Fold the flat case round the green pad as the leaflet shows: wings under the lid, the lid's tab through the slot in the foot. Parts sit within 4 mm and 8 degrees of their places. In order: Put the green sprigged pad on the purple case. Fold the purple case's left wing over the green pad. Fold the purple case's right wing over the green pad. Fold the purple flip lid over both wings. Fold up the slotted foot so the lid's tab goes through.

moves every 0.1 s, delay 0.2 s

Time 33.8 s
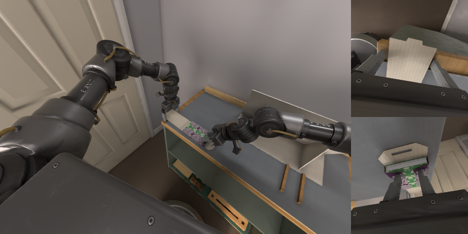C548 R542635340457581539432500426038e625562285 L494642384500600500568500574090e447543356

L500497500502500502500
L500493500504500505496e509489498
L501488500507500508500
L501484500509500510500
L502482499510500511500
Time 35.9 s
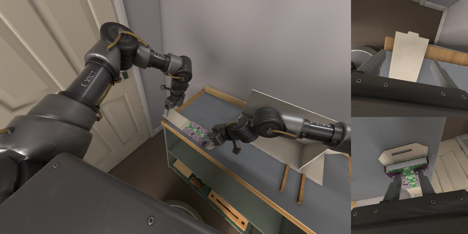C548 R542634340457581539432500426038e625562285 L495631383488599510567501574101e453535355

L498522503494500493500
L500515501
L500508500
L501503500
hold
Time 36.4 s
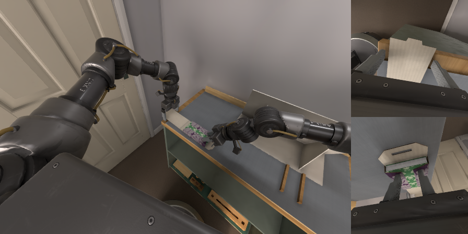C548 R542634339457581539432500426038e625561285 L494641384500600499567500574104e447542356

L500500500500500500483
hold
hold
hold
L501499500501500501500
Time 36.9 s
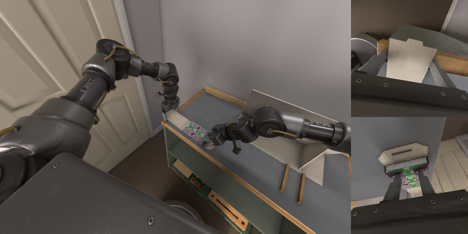C548 R542634340457581539432500426038e625562285 L493641384500600499567500574090e447542356

L501496500503500503500
L501491500505500506496
L502484499509500510500
L502479498512500513500
L504477497513500514500
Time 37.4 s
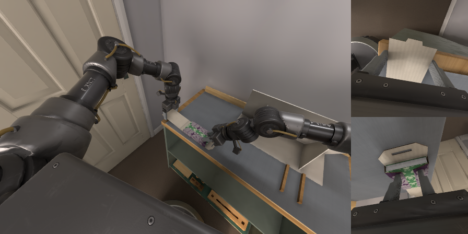C548 R542634339457582539432500426038e625561285 L494637384490599509567500574090e451539356

L505477496512500514500
L507478495510501511500
L508478494507501508500e529479488
L509479493504500505500e523476487
L510480491e514480490
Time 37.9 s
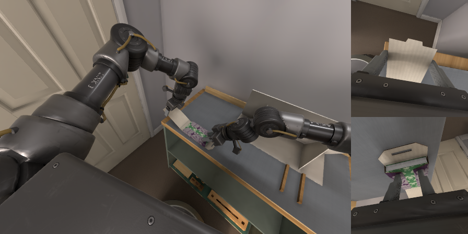C548 R542635339457582539432500426038e625562285 L496626382471592527568500574091e467530351

L511481490e508484492
L511483490
L507490494
hold
L501499500
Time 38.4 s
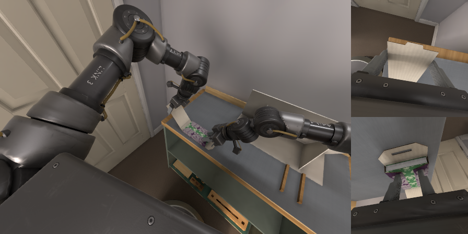C547 R542634340457581539432500426038e625561285 L500618378470591528568500574091e472522347

hold
hold
L500500500500500500510
hold
hold
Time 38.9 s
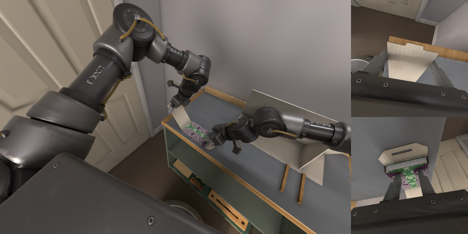C548 R542634340457581539432500426038e625561285 L501618378470591528568500574095e472522347

hold
hold
hold
L493505507494500494490
L486509514489500488475
L477514521486499485500
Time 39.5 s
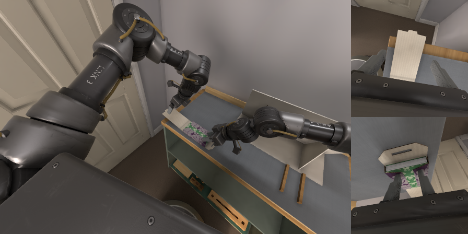C547 R542634340457581539432500426038e625562285 L500618379472593525568500573100e469522348

L475518523486500484460
L475520524486500484500e450526513
L475520523486500485485e456530510
L477521521486500485500e466529507
L481522518487500485500
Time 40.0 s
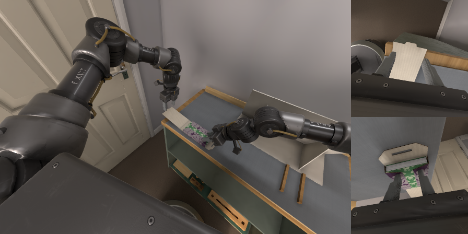C548 R542635339457582539432500426038e625562285 L488627389498600501567501574056e444533355

L488523512487500485500
L495524505487500485500
L505519495486500485500
L513510489488500486500
L513492489492500491500
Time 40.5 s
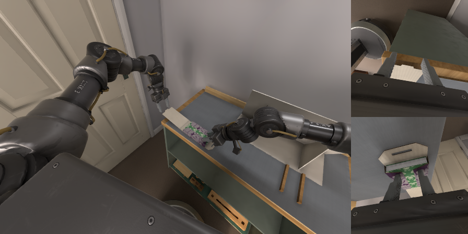C548 R542635339457582539432500426038e625562285 L484639393526593475568500574056e438547357

L510476492
L510462492
L512458489
L516457486
L519461482
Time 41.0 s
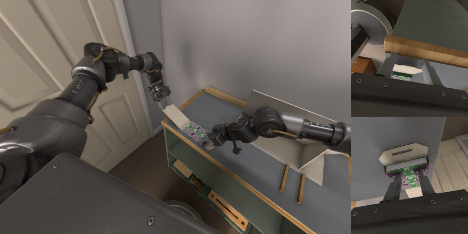C548 R542635340457582539432500426038e625562285 L490624388532590471568500574056e435542356

L524465478
L527470476
L530477474e503486497
L532484471
L533494470
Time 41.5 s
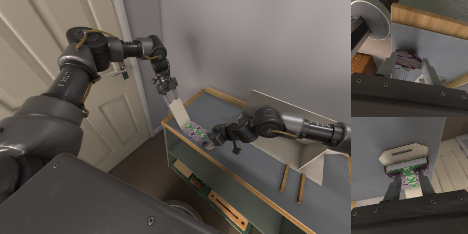C548 R542635340457582539432500426038e625562285 L501609378531591472567500574056e434532354

L533504470
L528519474
L523530479
L515538487
L508539494
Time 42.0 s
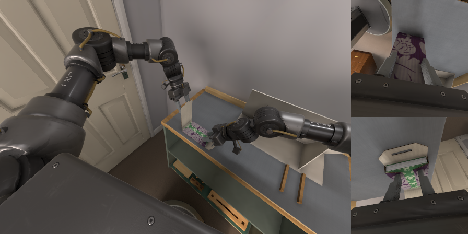C548 R542634340457582539432500426038e625561285 L516613364531591471568500574056e439536356

L505534496
L505527496
L505520496
L503515497e504507500
L504509496e504501500
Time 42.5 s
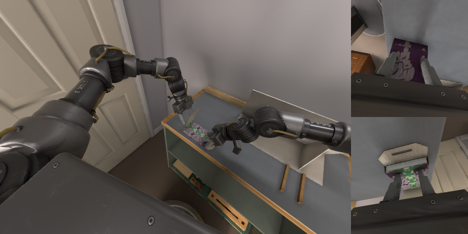C548 R542634339457582539432500426038e625561285 L519629361531590471568500574056e443547357

L506504494e504502500
L510503492e508503499
L511504491
L508503494501500501500
hold
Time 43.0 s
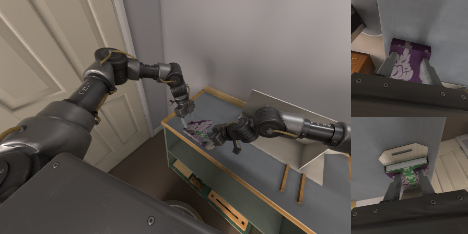C548 R542635339457582539432500426038e625562285 L523632358531590471568500574056e446548357

L500500500500500500500
L500500500
hold
hold
R502499499 L500501500501500501500
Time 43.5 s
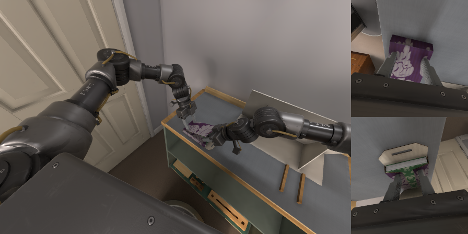C548 R542635339457582539432500426038e625562285 L524633357531591472568500574056e446548357

R505496496 L500501500502500502500
R512494489499498498500 L500502500503500504500
R519494483499496495481 L501503500505500505500
R524497479496490487500 L501504499506500506500
R524499478494483480462 L501505499506500506500
